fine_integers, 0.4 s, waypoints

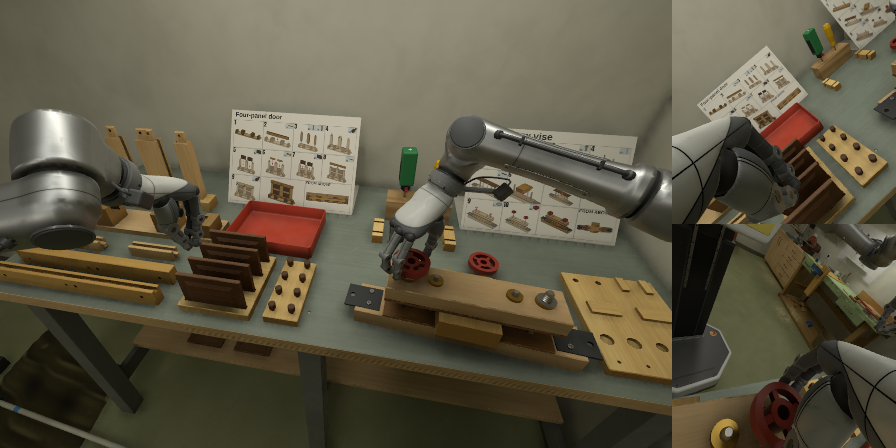R 597 -160 972, 1 1 -100, -51 86 0, 74, tips 11 6 134, 25 96 136, 6 96 136, -11 44 71. L 574 240 1053, 0 0 -100, -94 34 0, 0, tips 18 -45 134, 26 -55 135, 6 -53 135, -11 -45 65. Base. Head -1 37. Camera 143 -2 1413, 79 -2 -61, -2 -100 0
59671,-15981,97174,-8292,30213,54,7447,1127,575,13362,2531,9643,13574,647,9641,13552,-1063,4368,7094,57359,23960,105262,18019,-25731,-31,0,1764,-4480,13359,2565,-5520,13530,617,-5313,13479,-1104,-4484,6530,0,0,0,-225,6500

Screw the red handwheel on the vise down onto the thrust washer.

59571,-15778,97251,-14468,28016,20,6633,1165,643,13427,2531,9087,13572,647,9141,13552,-1063,4387,7078,57343,24038,105248,18010,-25722,-14,0,1796,-4774,13259,2513,-5339,13440,614,-5318,13431,-1104,-4509,6534,-3,2,2,-247,6497
